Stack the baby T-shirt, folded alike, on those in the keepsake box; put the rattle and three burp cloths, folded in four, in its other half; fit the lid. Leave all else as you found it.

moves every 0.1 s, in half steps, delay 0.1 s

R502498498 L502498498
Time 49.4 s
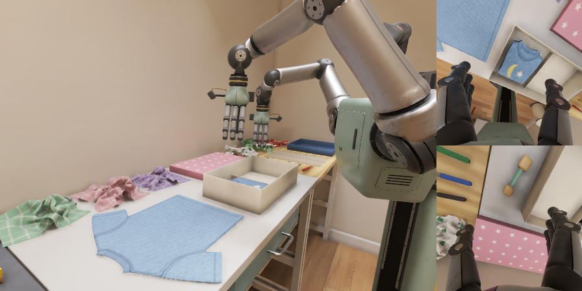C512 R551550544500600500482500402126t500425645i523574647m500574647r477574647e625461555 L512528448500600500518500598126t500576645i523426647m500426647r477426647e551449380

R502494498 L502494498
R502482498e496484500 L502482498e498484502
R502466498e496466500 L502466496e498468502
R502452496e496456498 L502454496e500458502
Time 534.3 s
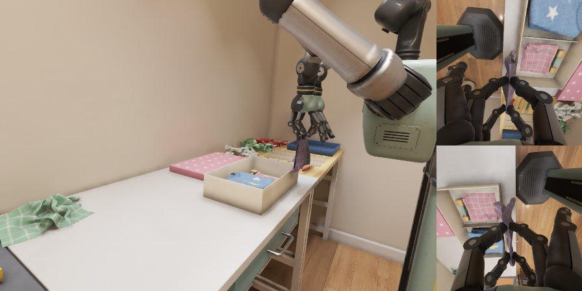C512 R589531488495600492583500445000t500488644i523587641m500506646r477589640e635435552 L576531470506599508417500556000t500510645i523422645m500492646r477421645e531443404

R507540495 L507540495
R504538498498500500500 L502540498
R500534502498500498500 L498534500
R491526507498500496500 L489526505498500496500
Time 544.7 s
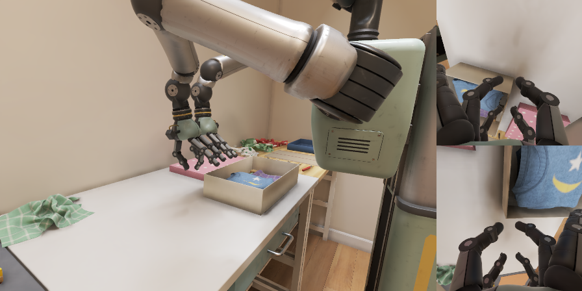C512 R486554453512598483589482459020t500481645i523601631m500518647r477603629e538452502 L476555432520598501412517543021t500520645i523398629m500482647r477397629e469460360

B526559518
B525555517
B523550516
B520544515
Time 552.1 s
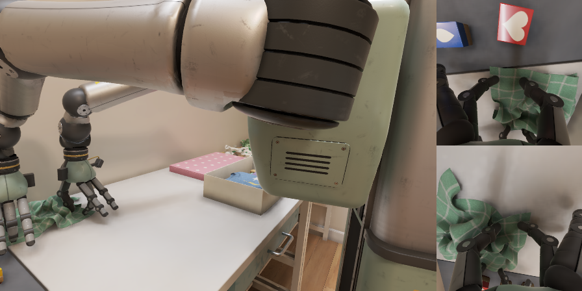C512 R401584413499600497597500477028t500477645i523602629m500522646r477603629e469481436 L379585381500600500430501572035t500527645i523398629m500474646r477397629e433485335

hold
L504506498
hold
Lt500501500
Rm500500501
Rt500501500m500499500 Lt500499500m500501500
R502504500t500504500m500496500 Lt500496500m500504500
R500504500m500495500
R500504502t500504500 L504506498t500496500m500504500
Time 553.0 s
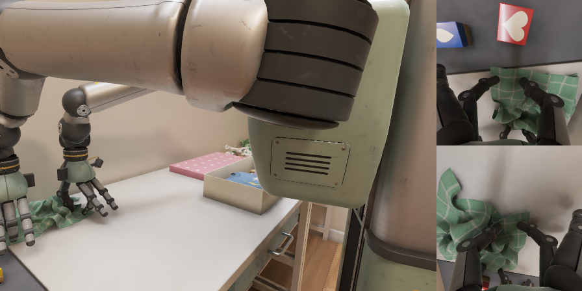C512 R401584413499600497597500477024t500478644i523602629m500520646r477603629e469482435 L379585381500600500430501572032t500526645i523398629m500476646r477397629e433485335

R500504502t500504500m500496500 Lt500496500m500504500
R500504500m500496501 Lt500496500
R500504500t500503501m500496501 Lt500496500m500504500
R498506502t500503501m500496500 Lt500496500m500503501
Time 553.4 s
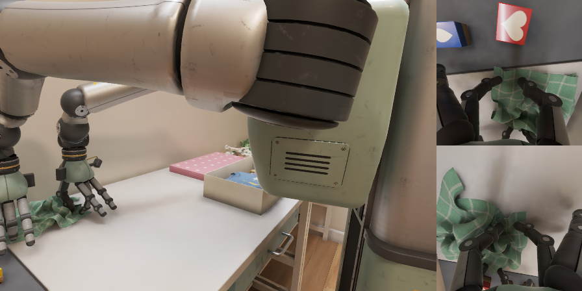C512 R400584413499600496597500477015t500482644i523602629m500515646r477603629e469482434 L378585381500600500430500572025t500523645i523398629m500480646r477397629e433485335

R498506502t500504501m500495500 Lt500496500m500503501
R500506502t500504500m500495500 Lt500496500m500504500
R500506502t500504500m500495500 L504508498t500495500m500504500
R500506500t500504500m500495500 Lm500504500
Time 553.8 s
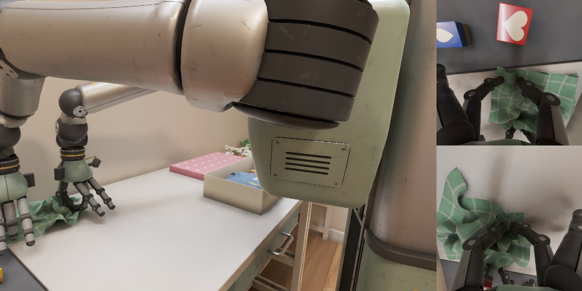C512 R398584414499600497597500477004t500487644i523602629m500509646r477603629e468483433 L379585381500600500430500572018t500520645i523398629m500485646r477397629e433485335

R500506500t500503501m500495500 Lt500496500m500504500
Rt500503501m500495500 L507506495t500496500m500504500
Rt500504501m500499500 Lt500496500m500504500
R504506500t500501500m500497499 Lt500495500m500504500
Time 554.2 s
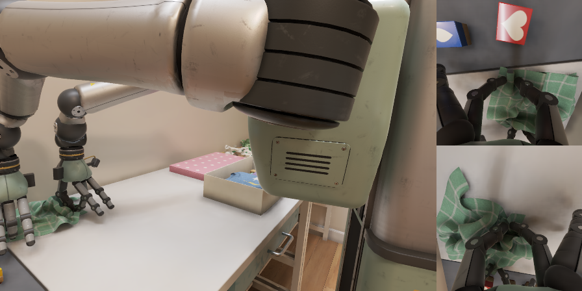C512 R398584414499600496597500477000t500490645i523602629m500507647r477603629e468483432 L379585381500600500430500572010t500517645i523398629m500489646r477397629e433485335

Rt500506497i500498502m500488495r500499501 L504508498m500504500
Rt500511494i500494505m500480490r500496504 Lt500495500m500504500
Rt500515492m500475486r500493506 Lt500495500m500504500
Ri500494505r500493506 L507506495m500504500
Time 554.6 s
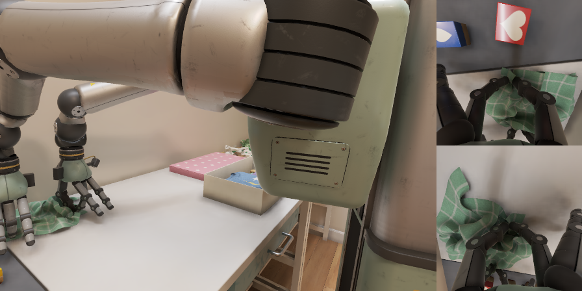C512 R398584414499600496597500477000t500490645i523599632m500506647r477600631e468483432 L378585381500600500430500572002t500513645i523398629m500493646r477397629e433485335

Rt500515493i500494505m500476487r500494505 Lt500495500m500504500
Ri500493505r500493505 Lt500495500m500505500
Ri500493505r500494504 Lt500499500m500506500
Lt500493497i500501502m500510496r500502502
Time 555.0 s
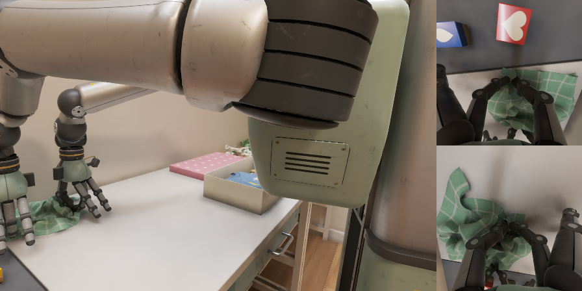C512 R398584414499600496597500477000t500491645i523591638m500506647r477592638e468483432 L379585381500600500430500572000t500512646i523398629m500495647r477397629e433485335

Ri500496503r500496503 Lt500486494i500504504m500518490r500505504
Ri500498501r500495503 Lt500481491i500506505m500524486r500506505
Rr500497502 Li500508506r500506505
Ri500501499 Li500508506r500506505
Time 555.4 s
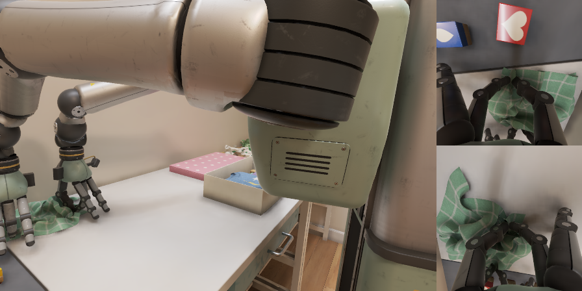C512 R398584414499600496597500477000t500491645i523586642m500506647r477586642e468483432 L379585381500600500430500572000t500512646i523403634m500496647r477402633e433485335

Rr500499500 Li500505503r500507505
R504502500r500499500 L506506497r500507505
R506496501r500499500 L506500497i500499499r500507504
R508486501r500497501e500502502 L508488497498498500500i500497498r500507504
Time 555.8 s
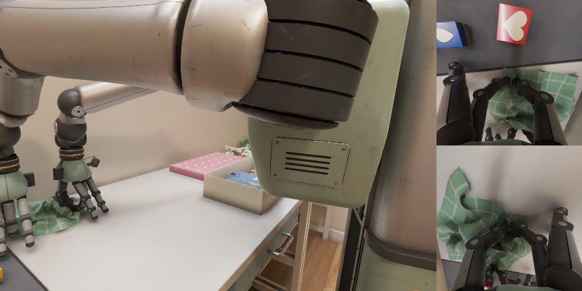C512 R398584414499600496597500477000t500491645i523584643m500506647r477585642e468483432 L379585381500600500430500572000t500513646i523414642m500496647r477410639e433485335

R510474503r500496502e501500506 L508474499500494500500r500507504
R514464505500502500500r500495502 L510462501500494500500r500507504
R516456506r500496502 L512456499500492500500i500497498
R517454510500502500500r500497501 L514454497500490500500
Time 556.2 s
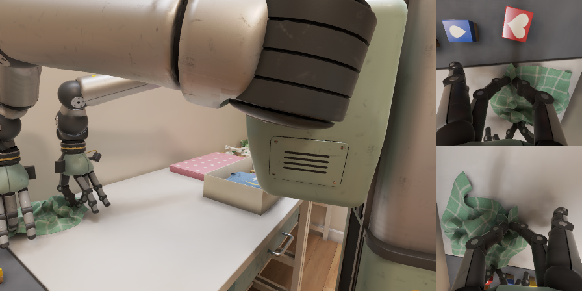C512 R399578414500600496597500477000t500491645i523584643m500506647r477580644e469481435 L380579381501600500428501569000t500512646i523414642m500496647r477418644e432481333

R521456512500504498500 L514454497500490500500
R523458516 L516456498498488500500r500501500
R524460518500502500500 L516458498500488500500
R526460521500502500500 L518458498500488500500r500501500
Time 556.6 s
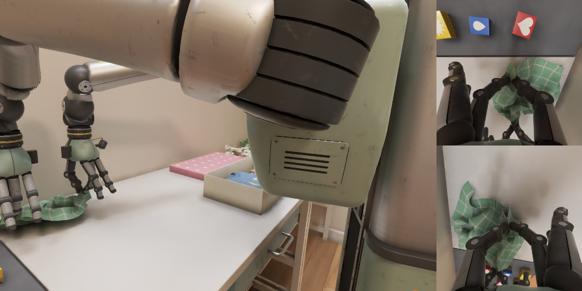C512 R403569417500600497597499475000t500491645i523584643m500506647r477578645e471474441 L382569381500600499422501562000t500512646i523414642m500496647r477421645e433475330

R526460521500504500500 L520460498500488500500r500501500
R526460523 L520460496500488500500
R524460520500502498500e518470518 L522460496500488500500
R524460518500502498500e517466512 L520458496498488500500e510470497
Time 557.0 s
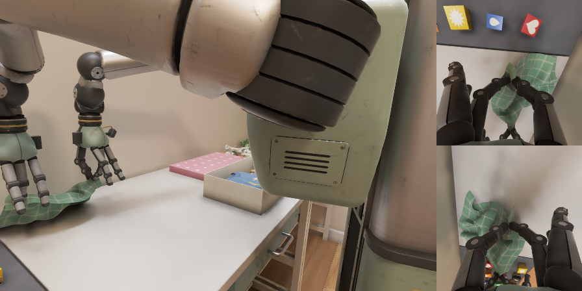C512 R408560422499600497596500473000t500491645i523584643m500506647r477578645e476467449 L386561380500600500417500555000t500512646i523414642m500496647r477422645e433469325

R523458516 L520458498500488500500e510468501
R521456516500502500500 L522456498500490498500e510470499
R519456514500504500500 L520456496500492498500e512466499
R517456512 L518456498500492500500e514464497
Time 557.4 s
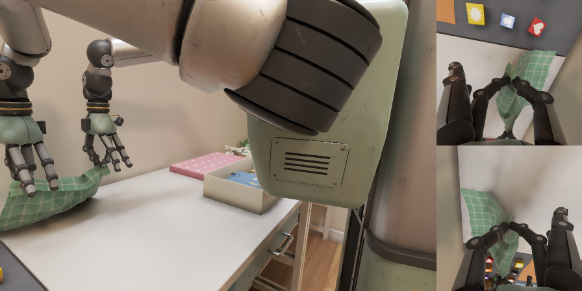C512 R412551426500600497596500471000t500491645i523584643m500506647r477578645e480460453 L390551380500600500412501548000t500512646i523414642m500496647r477422645e435462323

R517456508 L520456498500492498500
R515454508 L522456498502492498500
R515454509500502498500 L520454498502492500500e515468493
R515454509e515472495 L520454498500494500500e520464500
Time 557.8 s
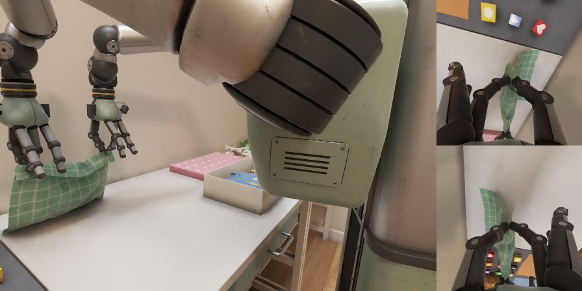C512 R416540428500600497595499470000t500491645i523584643m500506647r477578645e485452456 L395540379501600501409500542000t500512646i523414642m500496647r477422645e438453319

R515454509500502500500e517468492 L522454500500494498500e516472500
R513452509500502500500e517464490 L524454498502492498500e514476497
R511454507500502500500e515466485 L522454498502492500500e518470498
R512454503500502500500 L520456500500494500500e520470502
